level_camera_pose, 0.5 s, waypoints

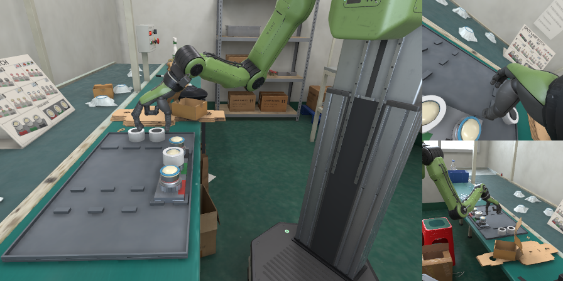R -170 281 691, -4 100 2, -100 -5 4, 64, tips 15 7 124, 24 86 125, 6 86 125, -10 40 66. Base. Camera 1150, 1 43 90, 100 -1 0
R457570423496600502400495504064t500500500i500500500m500500500r500500500 B500500500

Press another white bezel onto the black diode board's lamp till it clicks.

R434582455496600504413494549064i500501500
